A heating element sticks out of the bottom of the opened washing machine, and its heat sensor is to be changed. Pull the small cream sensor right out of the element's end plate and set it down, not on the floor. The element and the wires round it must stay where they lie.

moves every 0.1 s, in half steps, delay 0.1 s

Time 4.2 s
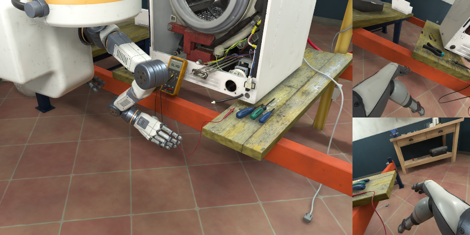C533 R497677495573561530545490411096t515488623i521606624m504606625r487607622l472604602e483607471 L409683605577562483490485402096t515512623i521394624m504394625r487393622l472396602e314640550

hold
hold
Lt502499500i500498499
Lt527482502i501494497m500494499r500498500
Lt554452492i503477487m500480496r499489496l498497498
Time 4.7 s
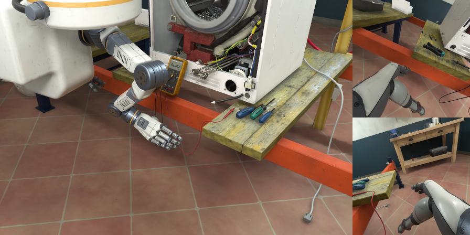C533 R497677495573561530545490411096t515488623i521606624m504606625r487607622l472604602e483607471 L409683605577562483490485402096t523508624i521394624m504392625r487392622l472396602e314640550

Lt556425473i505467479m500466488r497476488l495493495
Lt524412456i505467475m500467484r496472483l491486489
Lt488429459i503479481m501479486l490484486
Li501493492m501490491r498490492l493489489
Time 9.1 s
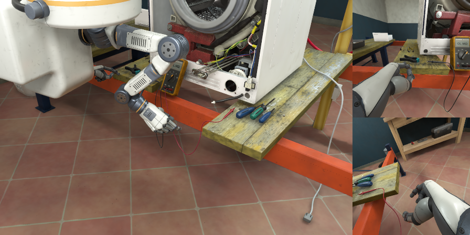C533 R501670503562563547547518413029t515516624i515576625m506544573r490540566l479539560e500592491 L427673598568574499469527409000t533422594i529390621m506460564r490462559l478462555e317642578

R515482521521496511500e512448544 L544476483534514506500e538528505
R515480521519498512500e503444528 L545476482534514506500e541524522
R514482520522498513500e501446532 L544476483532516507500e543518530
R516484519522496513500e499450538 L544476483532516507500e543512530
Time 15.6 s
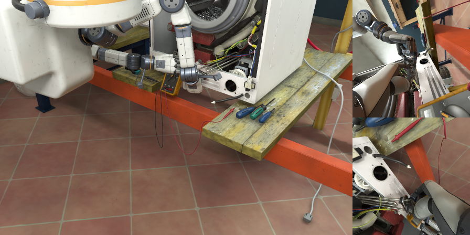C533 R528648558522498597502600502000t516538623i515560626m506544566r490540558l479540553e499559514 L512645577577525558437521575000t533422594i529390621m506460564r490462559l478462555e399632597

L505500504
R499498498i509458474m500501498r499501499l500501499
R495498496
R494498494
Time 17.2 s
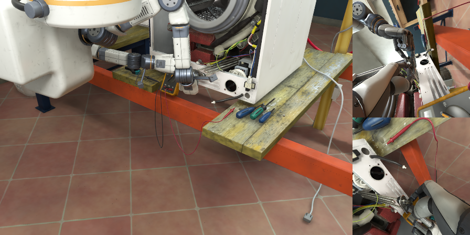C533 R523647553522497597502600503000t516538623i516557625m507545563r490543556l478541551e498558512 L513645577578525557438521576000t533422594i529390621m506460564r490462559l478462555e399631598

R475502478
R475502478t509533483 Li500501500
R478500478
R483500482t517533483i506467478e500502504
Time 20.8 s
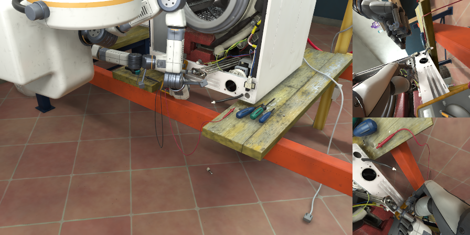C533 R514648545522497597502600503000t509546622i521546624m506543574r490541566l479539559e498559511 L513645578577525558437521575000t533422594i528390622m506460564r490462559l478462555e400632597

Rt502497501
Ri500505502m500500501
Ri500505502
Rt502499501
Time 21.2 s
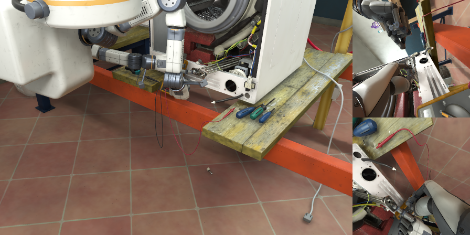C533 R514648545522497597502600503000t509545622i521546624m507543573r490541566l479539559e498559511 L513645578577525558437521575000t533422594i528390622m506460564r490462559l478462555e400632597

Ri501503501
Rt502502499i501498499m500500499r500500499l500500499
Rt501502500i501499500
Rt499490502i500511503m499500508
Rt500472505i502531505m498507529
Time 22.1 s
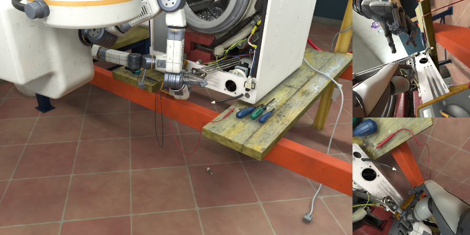C533 R514648545522497597502600503072t512503626i525593628m505587625r490540566l479539559e498559511 L513645578577525558437521575000t533422594i528390622m506460564r490462559l478462555e400632597

Rt501490498i500511497m501513500
Ri500509497
Rt501499500
R502500499497500499500t501515502i500491501m500489500 L496498498
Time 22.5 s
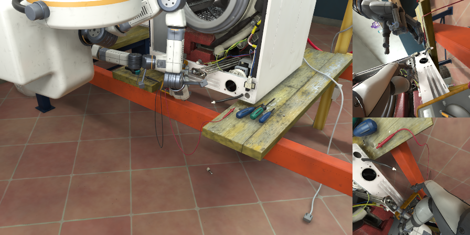C533 R514648545522497597502600503096t513488623i525603625m506605625r490540566l479539559e498559511 L513645578577525558437521575000t533422594i528390622m506460564r490462559l478462555e400632597

R502500496496500498500t501517501i500490500 L484496489
R505498492494500494500t501515501i499493499m500489500 L470494481
R508498486491500493500t501511500i499497498m500488500 L455490475497498499500
R512498481488500491500t500512500i500493499m500488500 L446488479490496499500
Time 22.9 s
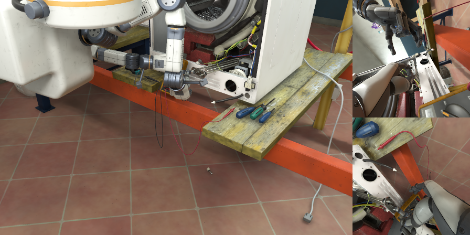C533 R515648544522499598504600500074t515504624i524592627m506594625r490540566l479539559e498558511 L510644576577525558437521575000t533422594i528390622m506460564r490462559l478462555e398632598

R516498479484498489500t500506500i500489500m500488500 L442488497479492496500
R517498478481498488500t500504500i500489500m500495500 L444488515471486494500
R516500476480498486500t500503500i500496500m500495500 L446490523467484492500e450530502
R516500476483500487500i500496500 L450490525467484492500e452526498
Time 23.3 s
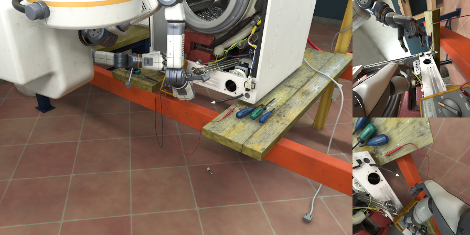C533 R518647540521509597512599489053t515513624i524582626m506581626r490540566l479539559e497555514 L497642574575531559434533567000t533422594i528390622m506460564r490462559l478462555e389638600

R516498476483500487500t500504499m500496499 L451490527466484494500
R516498476481500488500t500501500m501499500 L448492526466484494500
R516498479481498488500 L449496523468484493500
R520498479482498485500 L450500522467484492500
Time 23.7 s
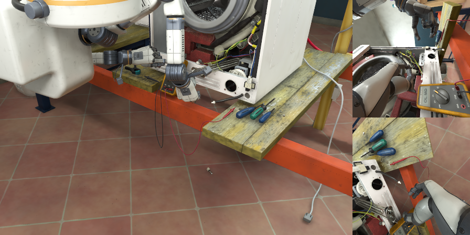C533 R521648534522520596521595476045t515517624i524578626m506577625r490540566l479539559e495553516 L486640580570543557429551548000t533422594i528390622m506460564r490462559l478462555e378644600

R523498480482500485500e497496518 L452508521465484493500
R524500481481500488500 L453514519466484494500
R526500485480498486500 L452520517466482494500
R530500487482498485500 L454524516467484492500e448518471
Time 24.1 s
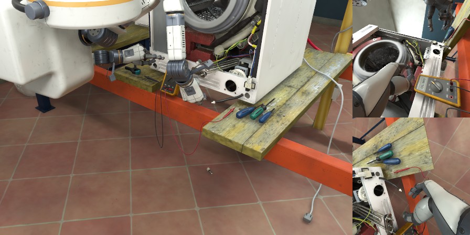C533 R526648530523531592531588463046t515516624i524578626m507578626r490540566l479539559e495551520 L475642584566553553428565525000t533422594i528390622m506460564r490462559l478462555e367650595

R531502489482500485500 L454528516467484492500e444514473
R531502489480500486500 L453528514468484493500
R532502488480498486500e497494502 L453526514466484494500
R532500488479498484500e496492489 L454528516466484494500
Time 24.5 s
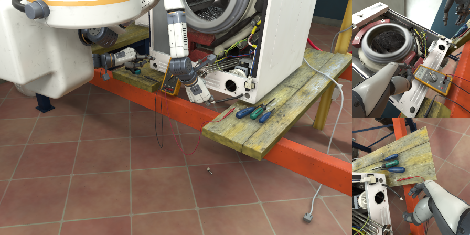C533 R533648527526541587540577451046t515516624i524578626m507578626r490540566l479539559e494551523 L465648587563562546430572499000t533422594i528390622m506460564r490462559l478462555e355653588

R532502488480500486500e496492486 L454528516467484492500
R532502488480500486500e497498495 L452528517467484492500
R531502489480498486500e500502504 L454526516466484494500
R533500490479498484500e501504506 L452528517466484494500e454488497
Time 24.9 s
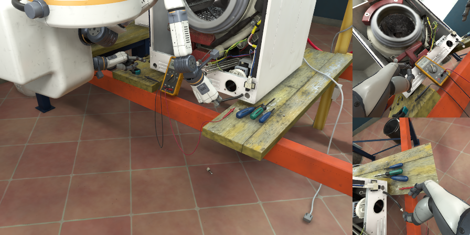C533 R540649524530551581548565441046t515516624i524578626m507578626r490540566l479539559e494550521 L454654591562569537436572473000t533422594i528390622m506460564r490462559l478462555e343653582

R533500490479500484500e505504504 L454528516466484494500e455480515
R531504489480500486500e505508504 L454528516465484493500e456482508
R532504488480498486500e506512510 L451528515465484493500e455482503
R532502488482498485500e508514518 L451530515466484494500e452482494
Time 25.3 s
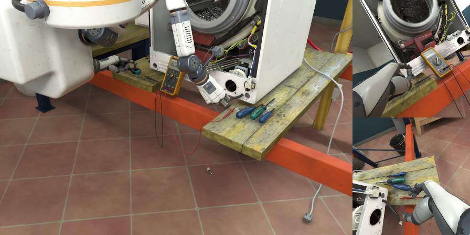C533 R547650521535559572555549433046t515516624i524578626m507578626r490540566l479539559e494551522 L444660594562574525444565448000t533422594i528390622m506460564r490462559l478462555e333650582

R531502489482500485500e508514518 L452528517468484493500e455480483
R532502491480500486500e509516515 L452528517467484492500
R531504489480500486500e508516514 L452528517465484493500
R531504489479498484500e510520513 L454530516466484494500
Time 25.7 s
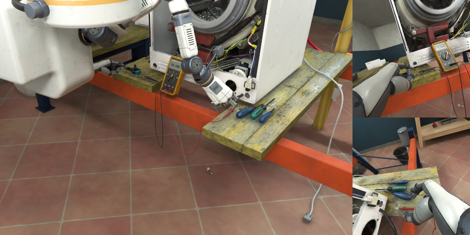C533 R554651518541565564561533428046t515516624i524578626m507578626r490540566l479539559e496554525 L433666597564575514455552427000t533422594i528390622m506460564r490462559l478462555e323645580

R530506492480498486500e512522512 L451530515466484494500
R527510495483500487500e512524512 L451530515465486493500
R522518498484500489500e512528509 L452528517466486494500
R519524505485498490500e513530506 L454528516468484493500
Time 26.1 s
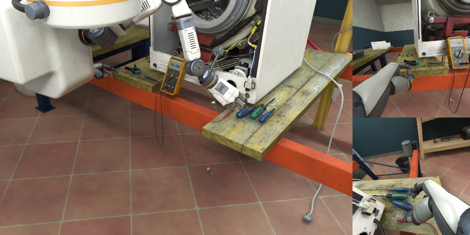C533 R561652516548569555564515425046t515516624i524578626m507578626r490540566l479539559e498558528 L423673600567574501466532412000t533422594i528390622m506460564r490462559l478462555e314639579

R515526510487498489500e514532504 L457526514470484492500
R511528510490500492500e513530502 L462524511474488495500
R508522509491500493500e510524501 L473518509480492498500
R506516506e506516499 L482510506490494499500
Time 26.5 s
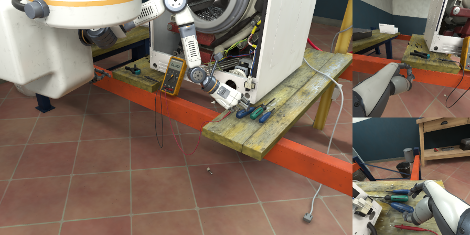C533 R565658517552570548565503424046t515516624i524578626m507578626r490540566l479539559e501565529 L414678603571570492477513403000t533422594i528390622m506460564r490462559l478462555e308633580

Re503508501
hold
hold
hold
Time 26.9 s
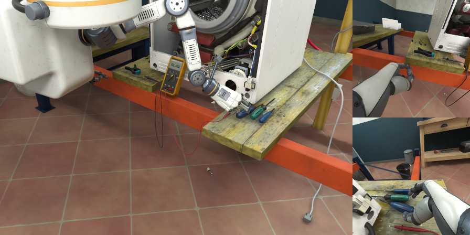C533 R566660517553571547565501424046t515516624i524578626m507578626r490540566l479539559e502567529 L411679603572569491480508402000t533422594i528390622m506460564r490462559l478462555e306631580

R498504501502502496500t500502500i500498500m500499500e504506491
R498510504503504494500t501509499i500495499m499495499r500500499l500500499e506512483
R497516502505506492500t500504499i500497499m500497499r499500500l500500501e507518477
R498516504507506491500t501511498i499494499m500494498r500500498l500500499e508520474
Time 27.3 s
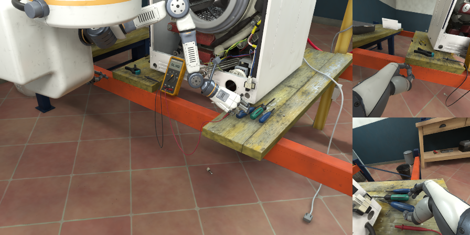C533 R566661518556568547564500423039t515521624i524574625m506575625r490540565l479539559e503568527 L411680603572569491480509402000t533422594i528390622m506460564r490462559l478462555e306631580

R499518503508504490500t500497501i500501501m500501501r500500501l500500501e509524469 L500500500
R499520503508504493500i500502501m500502501e509526472
R502522503504504495500e507528477
R506522506e506524478
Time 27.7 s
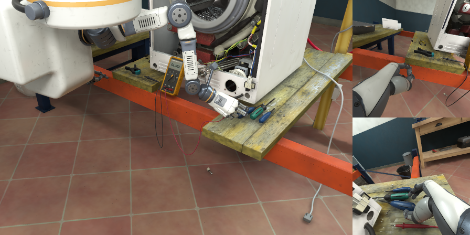C533 R566665519562562548561500421039t515520625i523574626m506575625r490540566l479539560e504573521 L411679603572569491480509402000t533422594i528390622m506460564r490462559l478462555e306631580

R506520503e504520479
R505516504e502516480
R502510503
hold
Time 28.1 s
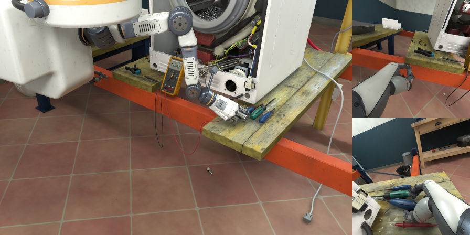C533 R567669520562562548561500421041t515519625i523575626m506575625r490540566l479539560e505578516 L411680603572569491480509402000t533422594i528390622m506460564r490462559l478462555e306631580

hold
Rt500507500i500494500m500495500
hold
Rt500506500i500494500m500495500
Rt500505500i500494500m500495500
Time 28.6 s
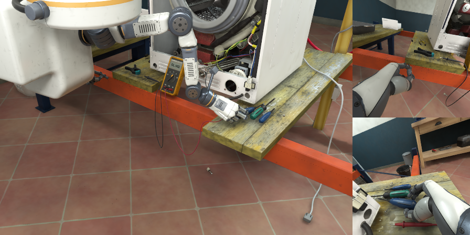C533 R567669520562562548561500421029t516526625i523569626m506570625r490540566l479539560e505578516 L411680603572569491480509402000t533422594i528390622m506460564r490462559l478462555e306631580

Rt499505500i500494500m500495500
Rt499505500i500494500m500498500
Rt500500499i500494499m500500499
Ri500494499m500500499
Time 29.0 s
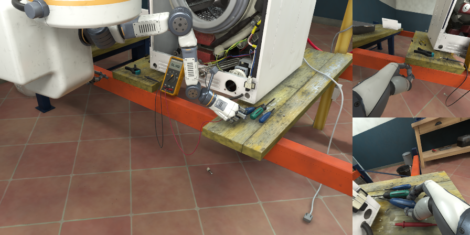C533 R567669520562562548561500421023t515528625i524563626m507569626r490540566l479539560e505578516 L411680603572569491480509402000t533422594i528390622m506460564r490462559l478462555e306631580

Rt500508498i500497499m500496499
Rt501521495i499494498m499491498r500500497l500500498
Rt503530490i498490496m499487496l501500497
Rt503530488i498487495m499485494r500500497
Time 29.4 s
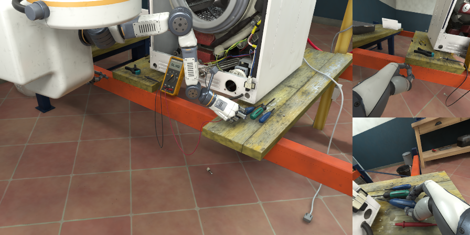C533 R567669520562562548561500421020t516530624i524561625m506568626r490540565l479539559e505578516 L411680603572569491480509402000t533422594i528390622m506460564r490462559l478462555e306631580

Rt502528489r500500497l501501497
Rr500500497
Ri497487495r500500497l500500498
Rm500484494r500500497l500500498
hold
Rr500501497l500501498
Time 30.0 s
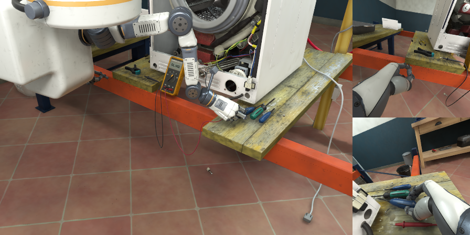C533 R567669520562562548561500421018t516531624i523561625m507568625r490540559l479540554e505578516 L411680603572569491480509402000t533422594i528390622m506460564r490462559l478462555e306631580

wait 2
R502494499r499501499l500501499
R502488499e497490488
R501484502502500499500e497488483
R500486500m499484493r500501499l500501499e497490488
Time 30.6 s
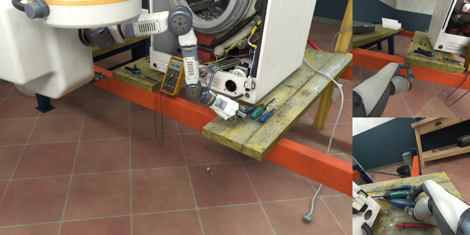C533 R567668520562562548561500421018t515531624i523560625m507568625r490542557l478541552e505576514 L411680603572569491480509402000t533422594i528390622m506460564r490462559l478462555e306631580

R500484500e497488490
R500486500e497490490
R500490500
hold
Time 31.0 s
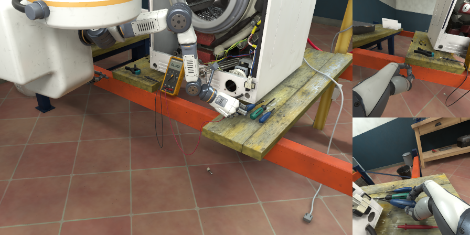C533 R567665520562562548561500421018t515531624i523560625m507567625r490543556l478542551e504574513 L411680603572569491480509402000t533422594i528390622m506460564r490462559l478462555e306631579

hold
hold
R488488491
R471474478
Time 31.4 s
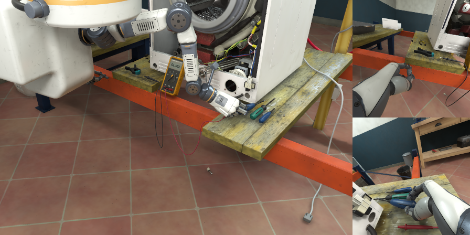C533 R566664519562562548561500421018t515531624i523560625m507567625r490543556l478542551e504574513 L411680603572569491480509402000t533422594i528390622m506460564r490462559l478462555e306631579

R454468458499502498500
R444470438499504498500
R442476422500510500500
R446484413500514500500
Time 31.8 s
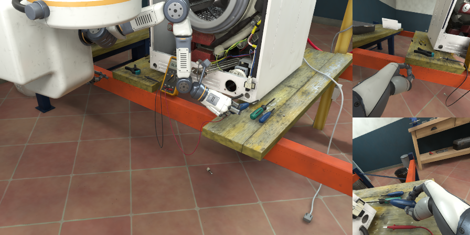C533 R554657506564562545558500418018t515531624i523560625m507567625r490543556l478542551e502565512 L411680603572569491480509402000t533422594i528390622m506460564r490462559l478462555e306631579

R451490410500518500500
R455494408502522499500
R456496410500528500500
R456500410500532500500
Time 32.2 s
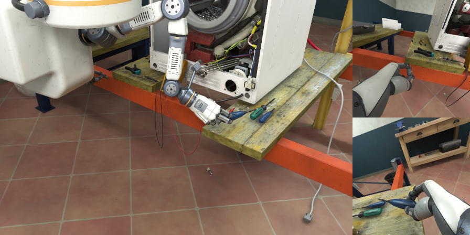C533 R544656487571562534544500410018t515531624i523560625m507567625r490543556l478542551e501565509 L411680603572569491480509402000t533422594i528390622m506460564r490462559l478462555e306631580

R458502413500534500500
R461506418500536500500
R461508423499538503500
R459510427499538503500
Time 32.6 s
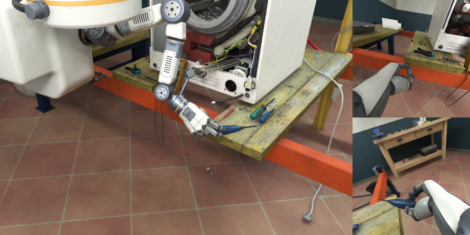C533 R537657470577562518522500402018t515531624i523560625m507567625r490543556l478542551e501567507 L411680603572569491480509402000t533422594i528390622m506460564r490462559l478462555e306631580

R455512431501538502500
R452516438501536502500
R446526448502536503500
R443538459503534505500
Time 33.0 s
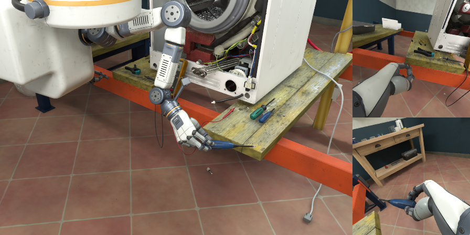C533 R526660455578563497495501400018t515531624i523560625m507567625r490543556l478542551e502570504 L411680603572569491480509402000t533422594i528390622m506460564r490462559l478462555e306631580

R448562479509526507500
R454582497512518509500
R456590508515516510500i499488496
R459592513517514506500
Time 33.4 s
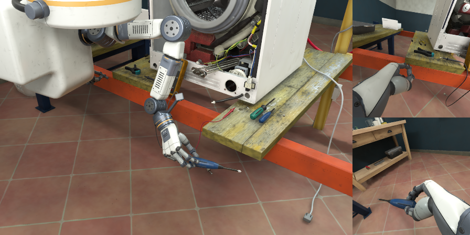C533 R515675451572568488477507403018t515531624i523560625m507567625r490543556l478542551e501579497 L411680603572569491480509402000t533422594i528390622m506460564r490462559l478462555e306631580

R461592516517514506500
R462590518518514508500
R460590519522514506500
R464586521523516503500
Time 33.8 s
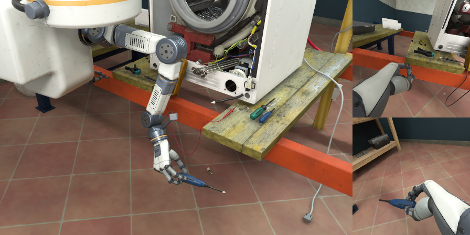C533 R506695455568573490466519408018t515531624i524560625m507568625r490543556l478542551e498592488 L411680603572569491480509402000t533422594i528390622m506460564r490462559l478462555e306631580

R472564524525518499500
R482540525528520493500t503528489i497489496m498483492
R491522524529520490500
R493516523526522489500
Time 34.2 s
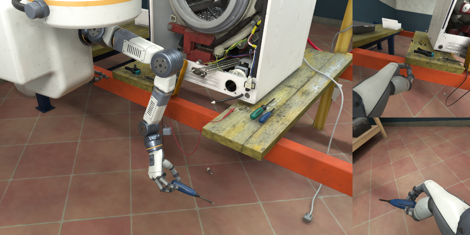C533 R501708460569572495455537419018t515531624i524560625m506567625r490543556l478542551e495602484 L411680603572569491480509402000t533422594i528390622m506460564r490462559l478462555e306631580

R495514524526522489500t503525491i499490497m500486494
R497512523526522489500t503528489i499489496m500485493
R500510523526522489500
R500508523525522487500t502528489
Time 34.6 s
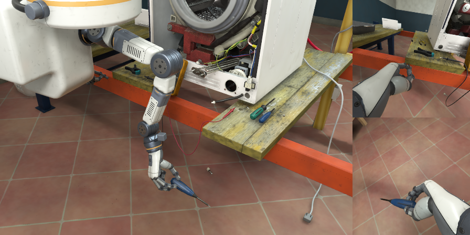C533 R500711466575566496446558439018t517530625i524560625m506567624r490543556l478542551e494602483 L411680603572569491480509402000t533422594i528390622m506460564r490462559l478462555e306631580

R502506522525522487500
R502506522525524487500
R504504523525524487500
R505504520525522487500
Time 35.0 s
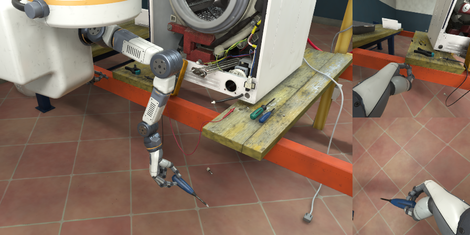C533 R501712471580560494443573462018t517530625i524560625m506567624r490543556l478542551e494602483 L411680603572569491480509402000t533422594i528390622m506460564r490462559l478462555e306631579

R507502519524522486500
R509500520524524486500
R509500520525524487500
R511498519525524487500t501528489
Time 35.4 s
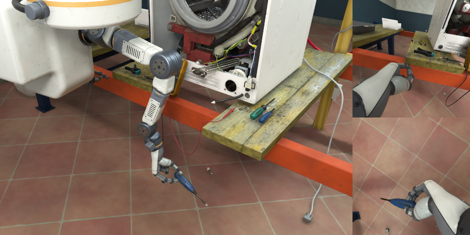C533 R503712475584553490446583486018t517530625i524560625m506567624r490543556l478542551e494602483 L411680603572569491480509402000t533422594i528390622m506460564r490462559l478462555e306631579

R513496518524524486500
R513496518524524486500
R512496516524524486500
R514494515524524486500
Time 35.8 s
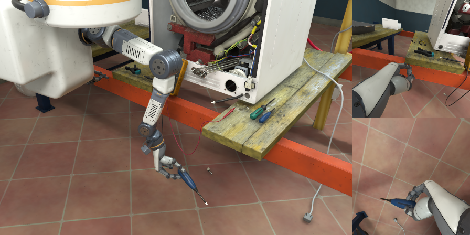C533 R505711478587547484454588508018t516530625i524560625m506567624r490543556l478542551e494602482 L411680603572569491480509402000t533422594i528390622m506460564r490462559l478462555e306631579

R515492514524524486500
R514492512522524487500
R514492512522524487500
R516490511524524486500
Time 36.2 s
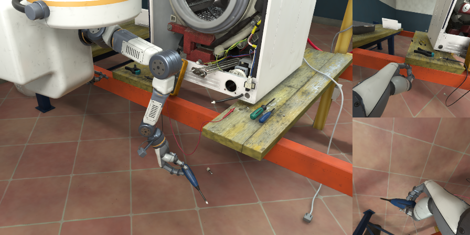C533 R509709481588541476466589530018t516530625i524560625m506567624r490543556l478542551e493602482 L411680603572569491480509402000t533422594i528390622m506460564r490462559l478462555e306631579

R516488511523524484500
R517488509521524485500
R517488509524524486500t500528489m500485494
R516488507524524486500
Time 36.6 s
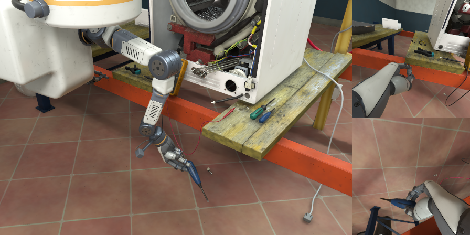C533 R512707483587537466484585550018t516530625i524560625m506567624r490543556l478542551e493602482 L411680603572569491480509402000t533422594i528390622m506460564r490462559l478462555e306631579

R517488506524524486500
R517486506524524486500
R517486506521524485500
R514486504520522486500
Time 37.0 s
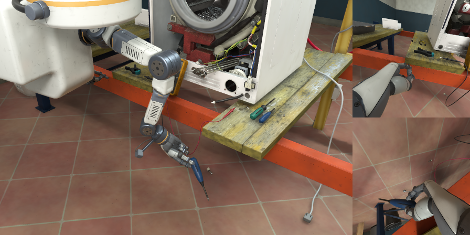C533 R516704484584535457503575566018t515531624i524560625m507567625r490543556l478542551e493602481 L411680603572569491480509402000t533422594i528390622m506460564r490462559l478462555e306631579

R513488502519518489500
R508492502514512492500
R505496501
R502498499502502499500
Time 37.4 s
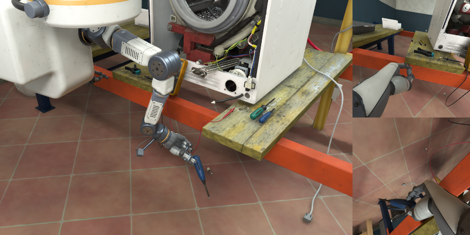C533 R518702484580534451517566573018t515531624i524559625m507567625r490543556l478542551e493603481 L411680603572569491480509402000t533422594i528390622m506460564r490462559l478462555e306631579

hold
hold
hold
R498504501 L500504500
R498512501e498512497 L500512500e500512500
